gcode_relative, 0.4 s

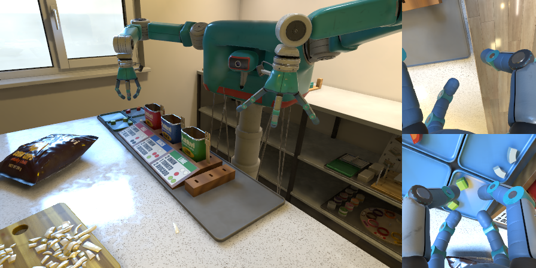R 386 -383 124, 1 1 -100, 55 83 1, 32, tips 0 -23 123, 22 0 123, 0 23 123, -22 0 123. L 391 300 209, 2 -4 -100, -92 -39 0, 40, tips 0 26 123, 95 0 110, 0 -26 123, -96 0 109. Base. Camera 976 567 449, -68 -60 -42, -67 74 2

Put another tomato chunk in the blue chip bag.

T1 G91 G1 X-30.9 Y-72.3 Z-34.2 A-0.2 B0.3 C-14.7 S30.5
T1 M100 (thumb) 0.0 1.1 0.0
T1 M100 (middle) 0.0 -1.1 0.1
T2 G91 G1 X0.0 Y0.0 Z0.0 A0.0 B0.0 C0.0 S39.6
